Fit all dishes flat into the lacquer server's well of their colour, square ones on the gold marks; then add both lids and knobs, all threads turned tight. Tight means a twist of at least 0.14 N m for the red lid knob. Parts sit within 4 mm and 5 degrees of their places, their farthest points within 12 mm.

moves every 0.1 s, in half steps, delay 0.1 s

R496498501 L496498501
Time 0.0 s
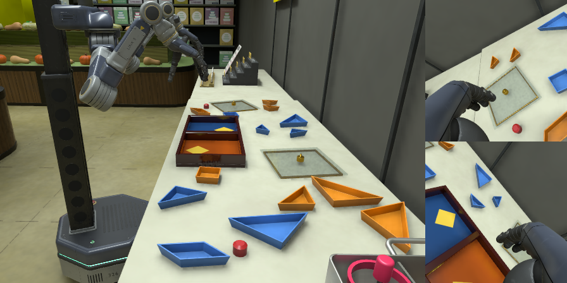C521 R475544517500600500594500535096t515488623i521606624m504606625r487607622l472604602e407552490 L470538640500600500406500465096t515512623i521394624m504394625r487393622l472396602e401539598

hold
Ri501500500r500489501l500498501
R498498502i502500500m501500500r500458494l502476507 L498500502
Rm502500500r502436467l506446496
Rm502500500r503448447l507438468
Ri501500500r502475456l504461454
Rl502488462
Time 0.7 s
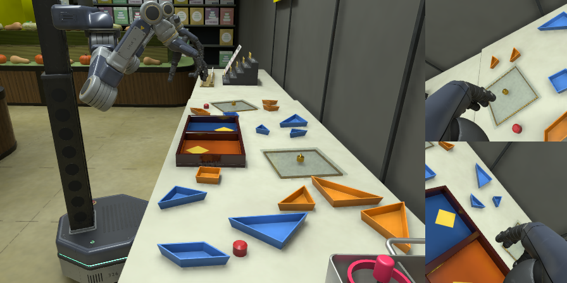C521 R475544517500600500594500535096t515488623i523606624m506606625r489543592l477551599e407552490 L470538640500600500406500465096t515512623i521394624m504394625r487393622l472396602e401539598

hold
Rr500501495l501501494
Rr500500498l500500498
Rr500500498 Li501500500r500511501l500502501
Rr500500498 Li502500500m501500500r500542494l502524507
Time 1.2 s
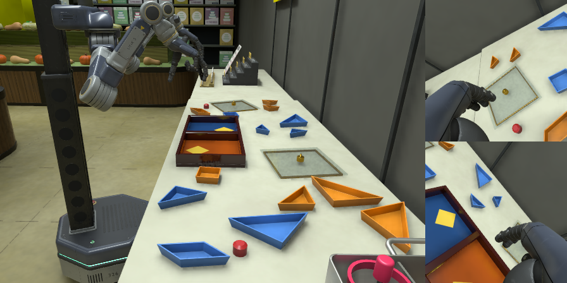C521 R475544517500600500594500535096t515488623i524605624m506606625r490540568l479539560e407552490 L470538640500600500406500465096t515512623i521394624m504394625r487393622l472396602e401539598

Rr500500498 Lm502500500r502564467l506554496
Rr500501499 Li502500500r503552448l507562468
Rr500501499 Lr502524453l504539454
hold
Ll500499483
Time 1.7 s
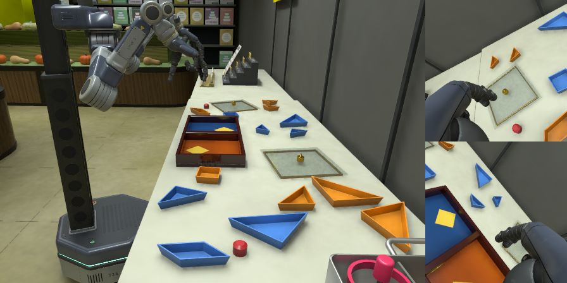C521 R475544517500600500594500535096t515488623i524605624m506606625r490540566l478539560e407552490 L470538640500600500406500465096t515512623i524395624m506394625r490460575l478462577e401539598

Rt500501500i500499500m500499500 Lt500499500i500501500m500501500r500500497l501500495
R502502514t500509501i500488501m500491500 L495502511500502500500t500491501i500512501m500509500l501500497
R511506537500498498500t500512501i500485501m500488500 L496510527500504500500t500489501i500515501m500512500
R521510564500496498500t500514501i500487500m500488500 L494520545500508500500t500485501i500513500m500512500
R528514585501494496500t500511500i500489500m500488500 L490526562498512500500t500487500i500512500m500512500
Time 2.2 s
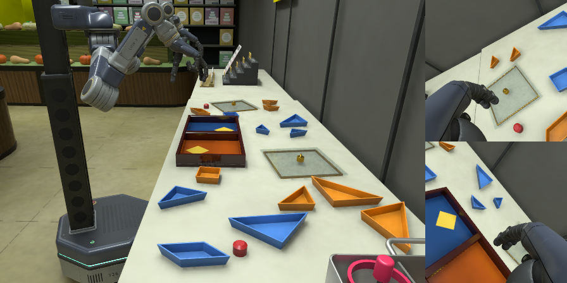C521 R477545521500600500593500536087t515495624i524595626m506599625r490540566l478539560e408553491 L469539642499600500406500466086t515505624i524405626m506401625r490460566l479461560e402539599

R533518604501494496500t500511500i500488500m500488500 L484532575498516502500t500487500i500512500m500512500
R535522618501494496500t500513500i500487500m500488500e558504524 L477538584500518502500t500486500i500513500m500512500e533504534
R534524625503492495500t500513500i500488500m500488500e561502530 L470540589500518502500t500487500i500512500m500512500e534504538
R530524625503492494500t500511500i500488500m500488500e564504538 L462542588498518502500t500489500i500512500m500512500e537506545
R525524624503492494500t500510500i500488500m500488500e565504543 L451542586500520502500t500491500i500505500m500512500e535502546
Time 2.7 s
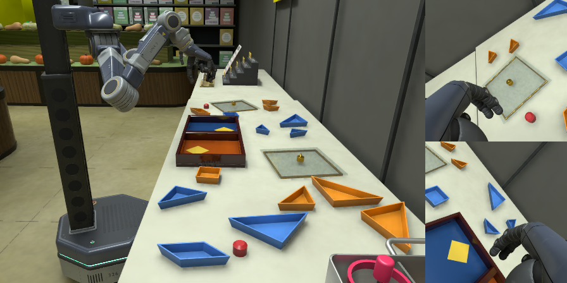C521 R487551550503600502591497541049t515514624i524576625m506581625r490540566l478539560e424554497 L465549663498600500402498481047t515484624i524424625m506420625r490460566l479461560e410541608

R521524622503492494500t500509500i500489500m500488500e563502548 L445542582500520502500t500492500i500505500m500505500e534478538
R519526619503492495500t500510500i500495500m500489500e560502552 L438540579500520502500t500498500i500503500m500505500e535452531
R514526617503492495500t500509500i500496500m500495500e556502557 L430540576501520504500t500497500m500504500e538440537
R510524616503492494500t500504500m500496500e553502559 L423542573501520504500t500493498i499504499m500505498r500500499l500500499e539434549
R506524614503492494500i500499500m500499500e549502564 L415544570501520504500t500498500i500501500m501502500r501500500e539426563
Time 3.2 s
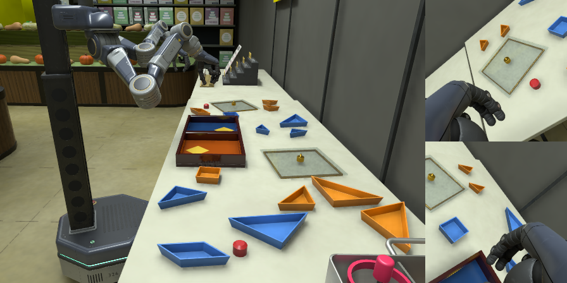C521 R494558584507600504587492548020t515529625i524563626m506563626r490540566l478539560e441555511 L450561686495600499400495500028t515475624i524433625m506432625r490460566l479461560e420533619

R500524613503492495500t500506498i500496499m500495498r500500499l501500499e544504567 L406542568503520504500t500494498i500504499m500503499r500500499e535420580
R495524612503492495500t500501500i500499500m500499500r501500500l501500500e540502569 L402542564503520504500t500502501i500499501m500499501r500500501e530422597
R491526610503494494500t500506499i500497499m500497499r500500499l500500499e536500570 L403538558502518502500e521430606
R489526609503494494500t501509497i499496498m500496498r500500497l500500497 L410532549502516502500e510448604
R484524605503492495500t500499500i500501500m500501500r500500501l500500501 L424526537501514504500e504470586
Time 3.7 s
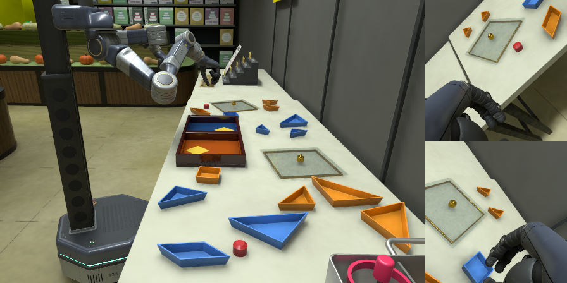C521 R495566616511599507583487554012t515533624i524560625m506561625r490540566l479539559e454555529 L425573704493600501402493517023t515472624i523434626m506434625r490460566l478461559e429512643

R480524604503492495500l500500501 L443518524501510504500e497480567
R478526600503492495500t499494502r500500502 L467510513502506502500e495488539
R473526599503492495500 L486504504e498494512
R469524597503492495500
R463524596503492495500 L500498498
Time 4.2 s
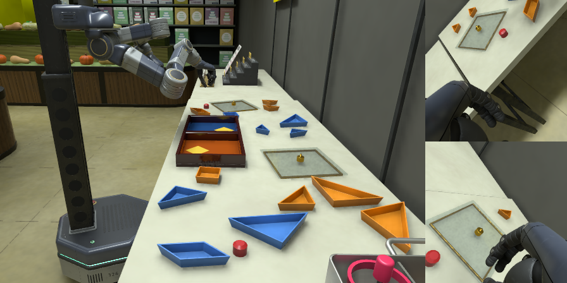C521 R490573645514598510578482560014t515532624i524561625m506561625r490540566l478539559e459555550 L412578710492600502404492525024t515473624i523434626m506433625r490460566l478461559e429506658

R459526595505492495500
R456526593505492495500e494498572
R452524590503492495500
R448522588503492495500
R449524582506494497500
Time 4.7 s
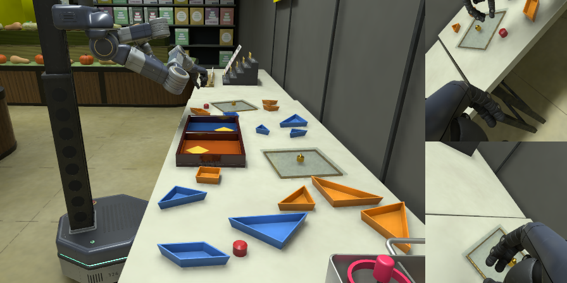C521 R479581672517597514572478565014t515532624i524561625m506561625r490540566l478539559e458555571 L412578710492600502404491525024t515473624i523434626m506433625r490460566l478461559e429506658

R453522569504494497500e482498557
R462522548504494497500e485498540
R478524527
R490520512
hold
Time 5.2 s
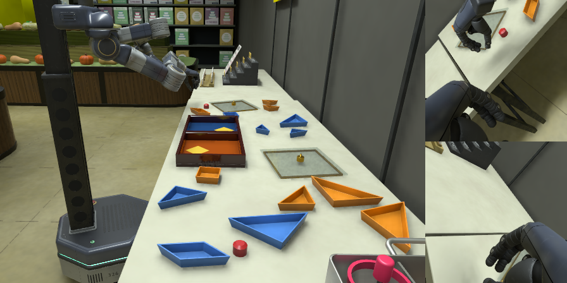C521 R468588690518597518569474568014t515532624i524561625m506561625r490540566l478539559e453556584 L412578710492600502404491525024t515473624i523434626m506433625r490460566l478461559e429506658

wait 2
L498498498
R497498496
L498496498
R497498496 L497496496
L497498496
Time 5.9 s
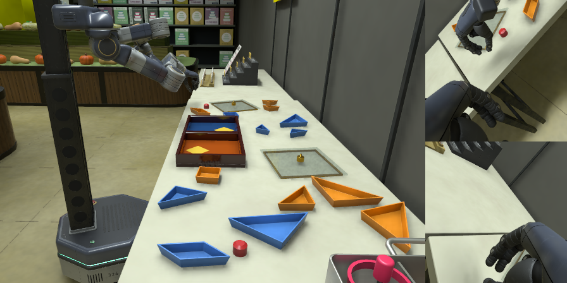C521 R468589690518597518569474568014t515532624i524561625m506561625r490540566l478539559e453556585 L412578710492600502404491525024t515473624i523434626m506433625r490460566l478461559e429506658

hold
hold
R500496498 L498498498
R500488498e500488500 L498488498e500492502
R498472498e500472500 L498474498e500476502
R498458498e500460500 L498460498e500462500
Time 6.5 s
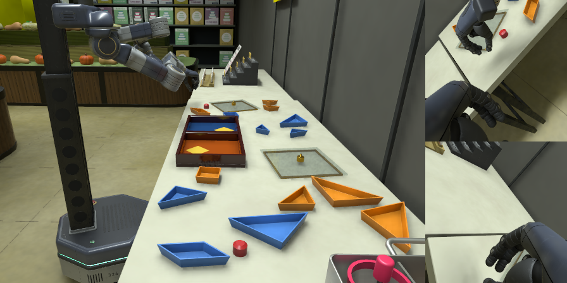C521 R468587690518597518569474568014t515532624i524561625m506561625r490540566l478539559e453555584 L412576710492600502404491525024t515473624i523434626m506433625r490460566l478461559e429505658

R497450496e502454502 L498448498e500454498
R499446496e502454502 L500444498e500454498
R500450498e500456502 L500452498e500458498
R500458498e500458502 L499460496e500460500
R500460498e500460500 L500460498e500460500
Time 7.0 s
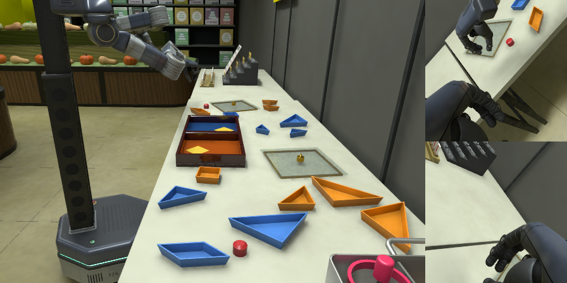C521 R468573690518597518569474568014t515532624i524561625m506561625r490540566l478539559e453543585 L412562710492600502404491525024t515473624i523434626m506433625r490460566l478461559e429493658

R500460498e500460500 L498460498e500460502
R498468498e498462500 L498468498e501464504
R498484498e498478500 L497484496e500480502
hold
hold
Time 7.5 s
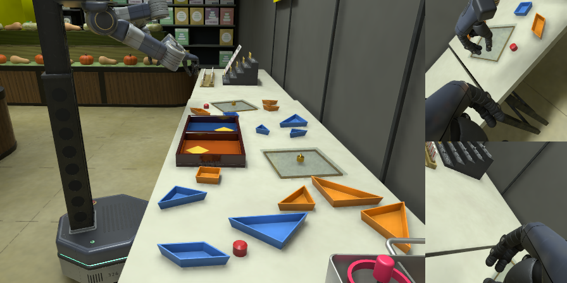C521 R468566690518597518569474568014t515532624i524561625m506561625r490540566l478539559e453533584 L412555710492600502404491525024t515473624i523434626m506433625r490460566l478461559e429483658

hold
hold
hold
B503500498
L500498498 B509500494
B518499488
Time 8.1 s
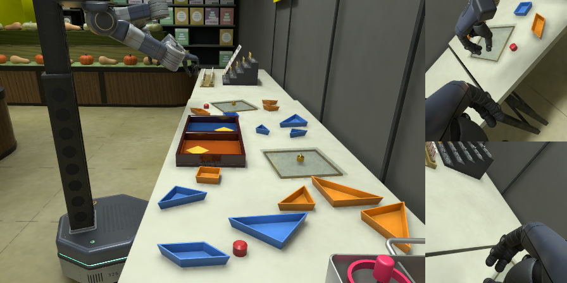C521 R468566690518597518569474568014t515532624i524561625m506561625r490540566l478539559e453534584 L412555710492600502404491525024t515473624i523434626m506433625r490460566l478461559e430483658

B526499483
B532499479
B538499475
B543498471
B547497469
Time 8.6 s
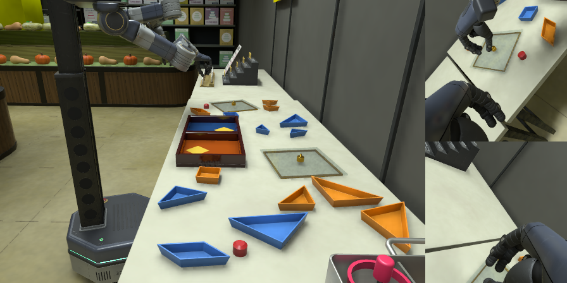C521 R489566686519597517573474563014t515532624i524561625m506561625r490540566l478539559e466534582 L435555710492600503406491532024t515473624i523434626m506433625r490460566l478461559e448484657

B550497467
B552497465
B553497464
L498498498 B552497465
B551498466
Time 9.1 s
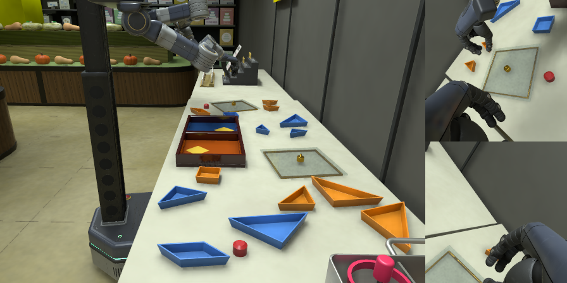C521 R527566675522597514581474553014t515532624i524561625m506561625r490540566l478539559e490534575 L476555707492600504411491544024t515473624i523434626m506433625r490460566l478461559e482483652

B548498468
B544498471
B539498474
B534499477
B527499482
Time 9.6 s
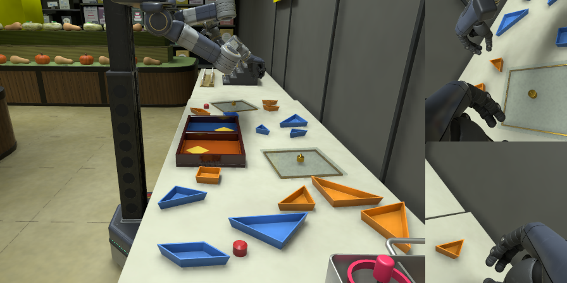C521 R559566662523597511587474543014t515532624i524561625m506561625r490540566l478539559e512534566 L513555699493600505416491554024t515473624i523434626m506433625r490460566l478461559e513483644

B520499487
B512499492
hold
hold
hold
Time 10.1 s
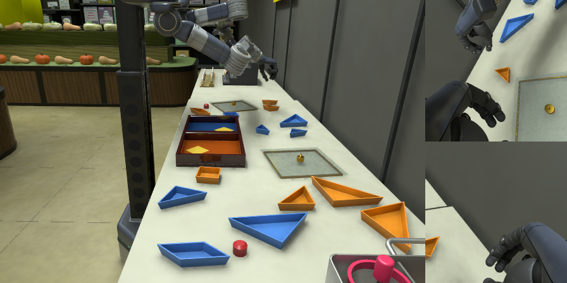C521 R571566655523597511589474539014t515532624i524561625m506561625r490540566l478539559e519534562 L526555694493600505419491558024t515473624i523434626m506433625r490460566l478461559e524483639

hold
hold
hold
hold
hold
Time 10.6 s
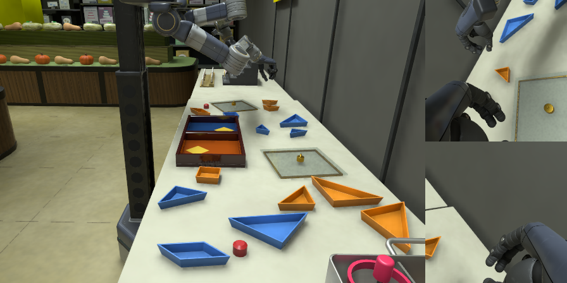C521 R571566655523597510588474539014t515532624i524561625m506561625r490540566l478539559e519534562 L526555694493600505419491558024t515473624i523434626m506433625r490460566l478461559e523483639

hold
hold
R499516496
R503536494
R503558494
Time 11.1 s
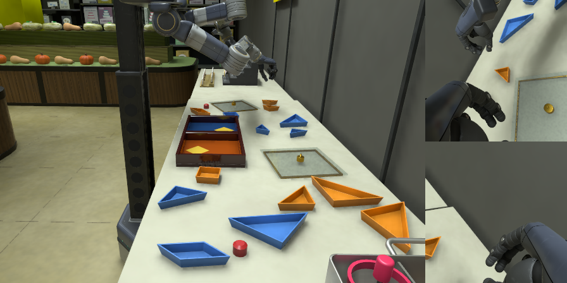C521 R571567655524597510588474539014t515532624i524561625m506561625r490540566l478539559e519534562 L526555694493600505419491558024t515473624i523434626m506433625r490460566l478461559e523483639

R499574496
R498584498e482528502
R498582498e485524506
R498566498e485520506
R498546498e489514506
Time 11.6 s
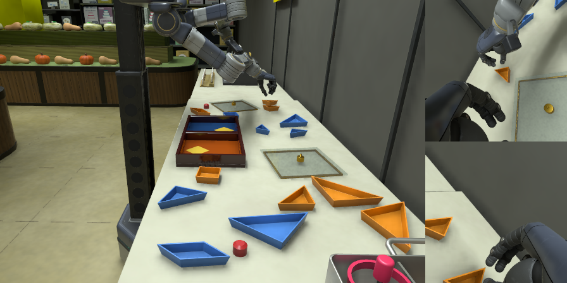C521 R571588654524597510589474539014t515532624i524561625m506561625r490540566l478539559e514542562 L526555694493600505419491558024t515473624i523434626m506433625r490460566l478461559e523484639

R498522498
R498506498
R498498498
hold
R498500498
R500512498
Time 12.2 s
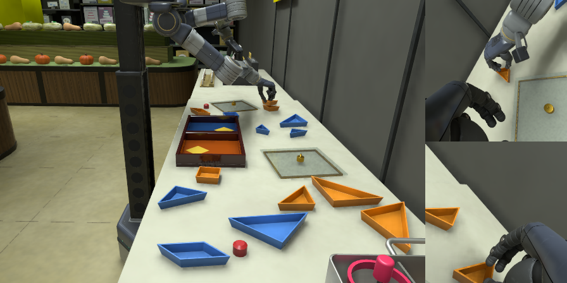C521 R571595654524597510588474539014t515532624i524561625m506561625r490540566l478539559e512544563 L526555694493600505419491558024t515473624i523434626m506433625r490460566l478461559e523483639

R500526498
R498532498
R498530500
R498526498
R498520498
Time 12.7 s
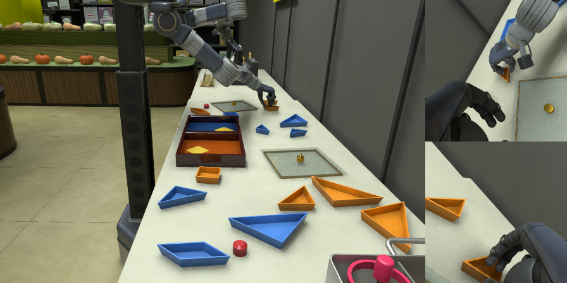C521 R572602654523597510588474539014t515532624i524561625m506561625r490540566l478539559e511546564 L526555694493600505419491558024t515473624i523434626m506433625r490460566l478461559e523483639

R498512498
R498506498
hold
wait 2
Rt500505500i500496500m500496500
hold
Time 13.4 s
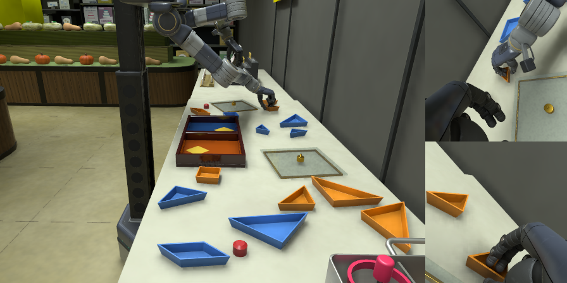C521 R572605654524597510588474539014t515532624i524561625m506561625r490540566l478539559e510547565 L526555694493600505419491558024t515473624i523434626m506433625r490460566l478461559e523483639

Rt500505500i500496500m500496500
Rt500504500i500495500m500496500
Rt500504500m500496500
Rt500504500i500495500m500496500
Rt500499500i499500500m500495500
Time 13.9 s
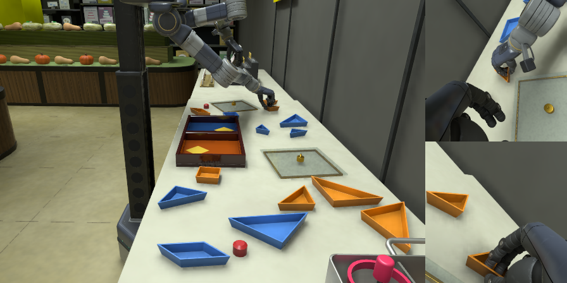C521 R571605654524597510588474539002t515538624i524555626m506555625r490540566l478539559e510547565 L526555694493600505419491558024t515473624i523434626m506433625r490460566l478461559e523483639

Rt501508497i499496498m500497498
Rt503524489i497489495m499490494r500500497l501500498
Rt505538479i496482491m499485490
Rt506540476i495480490m499483489r500500497l501500497
Rt506538477r500500497
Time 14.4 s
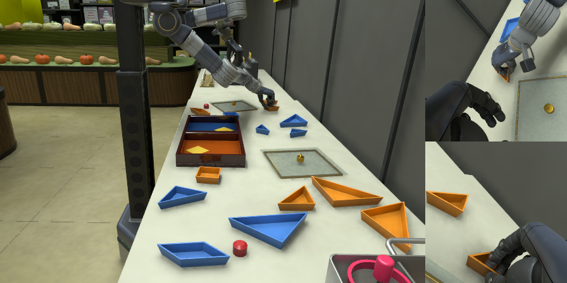C521 R572605654524597510588474539000t515541624i523553625m505553624r490540564l479539558e510547565 L526555694493600505419491558024t515473624i523434626m506433625r490460566l478461559e523483639

Rr500500497l501500497
Rt506537478r500500497
Rm499482489r500500497l500500498
Rl500500498
Rr500501497l500501498
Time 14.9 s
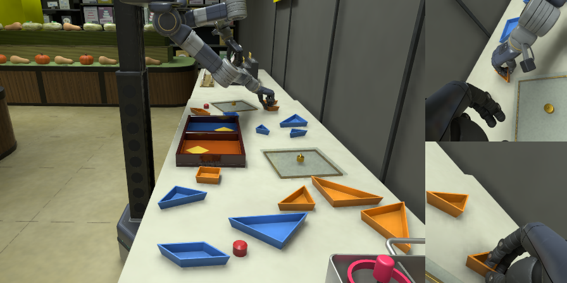C521 R571605654524597510588474539000t515541623i525553625m506553624r491540560l479539554e510547565 L526555694493600505419491558024t515473624i523434626m506433625r490460566l478461559e523483639

hold
R498488498
R498468498r499501499l500501499e511488494
R494444497500498500500e516482486
R487422496500492500500e518480473
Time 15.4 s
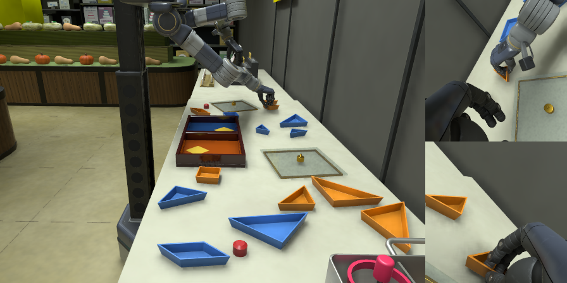C521 R571602654524597511588474539000t515541623i525553625m507553624r490541557l479540552e511546564 L526555694493600505419491558024t515473624i523434626m506433625r490460566l478461559e523483639

R469420492500478500500r500501499l500501499e516482453
R447430485500460498500e511482434
R431448481500448500500e507480422
R423468481500440500500e507474422
R419486481500438500500e510462428
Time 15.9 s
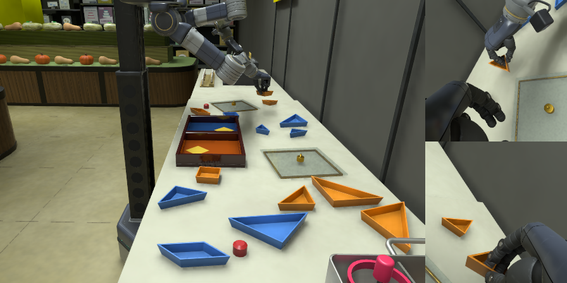C521 R561583652520596517574474562000t515541623i525553625m507553624r490542556l478542551e514541550 L526555694493600505419491558024t515473624i523434626m506433625r490460566l478461559e524483639

R417494483500438500500e518444439
R421500485500440502500
R429500484500444502500
R435500485500450502500e526422482
R440500486500452502500e510460488
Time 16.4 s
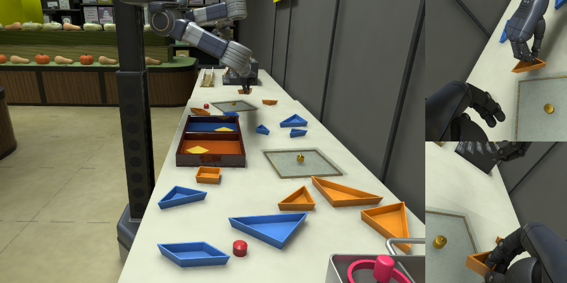C521 R539581648509596525529474592000t515541623i525553625m507553624r490542556l478542551e519525535 L526555694493600505419491558024t515473624i523434626m506433625r490460566l478461559e523483639

R442500488500454500500
R438500489500452500500
R425498486502444502500
R421496485502438502500
R419498485502438500500e494528517
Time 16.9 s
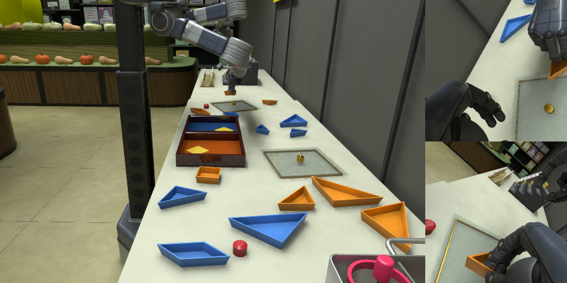C521 R520582644496596526483474595000t515541623i525553625m507553624r490542556l478542551e517526532 L526555694493600505419491558024t515473624i523434626m506433625r490460566l478461559e523483639

R423502486500440500500e504514526
R432502487500446500500e506510531
R444504490500456500500
R463512493500472500500
R477516497498484500500i494480489r500501500
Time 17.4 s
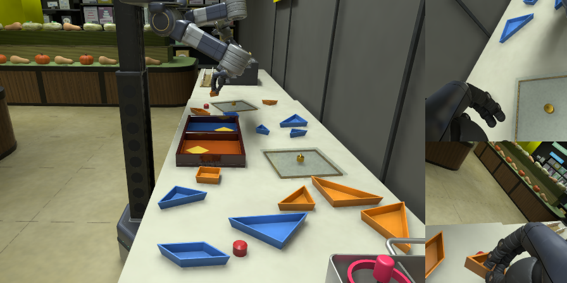C521 R501582641483596521438473573000t515542623i525553625m507553624r490542556l478542551e517531538 L526555694493600505419491558024t515473624i523434626m506433625r490460566l478461559e523483639

hold
R498502498
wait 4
R498500500
hold
hold
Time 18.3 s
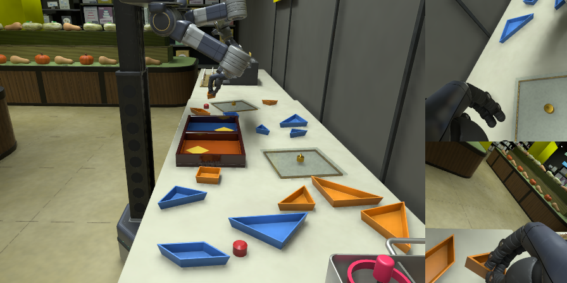C521 R498584640481596519433473569000t515542623i523553625m507553624r490543556l478542551e517532540 L526555694493600505419491558024t515473624i523434626m506433625r490460566l478461559e523483639

hold
R498498500 B500497500
B499492500
B498484500
B497477500
R497498492502500500500 B497470500
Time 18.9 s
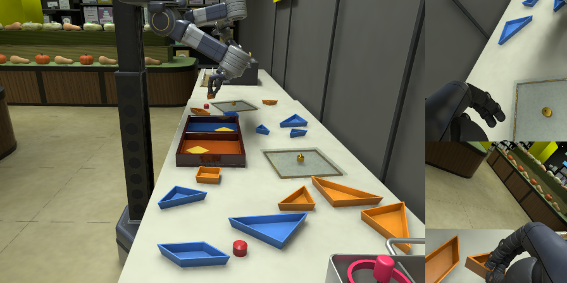C521 R497584636481596519433474569000t515542623i523553625m507553624r490543556l478542551e517532536 L525555690493600505419491558024t515473624i523434626m506433625r490460566l478461559e523483636

B496464500
B495458501
B495453501
B494448500
B494444500
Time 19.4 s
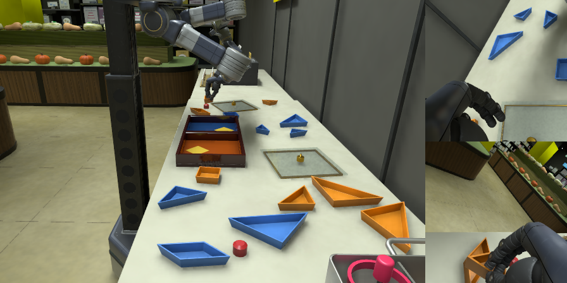C521 R495584613481596519432473569000t515542623i523553625m507553624r490543556l478542551e514532515 L522555667493600505419491558024t515473624i523434626m506433625r490460566l478461559e520483615

B493440501
B493436501
B493433500
B493432500
B492431501
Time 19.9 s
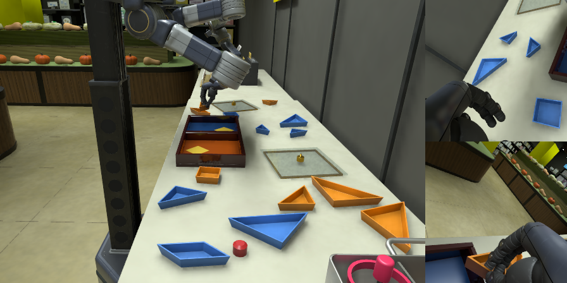C521 R490584578481596519432473569000t515542623i523553625m507553624r490543556l478542551e510532481 L518555632493600505419491558024t515473624i523434626m506433625r490460566l478461559e516483580

B492431501
B492431500
B492432500
Rt507537478m498482488 B492434501
B493436501
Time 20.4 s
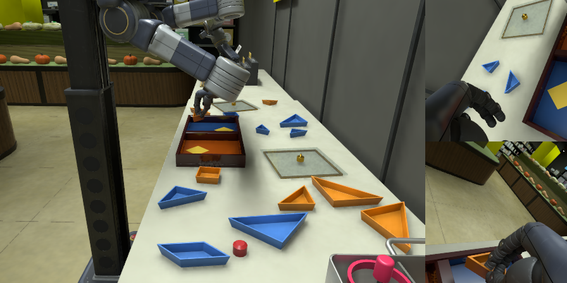C521 R486584539481596519432473568000t515542623i523553625m507553624r490543556l478542551e506532442 L513555593493600505419491557024t515473624i523434626m506433625r490460566l478461559e512483542

B493439501
B494443500
B494448500
B495452500
B495458501
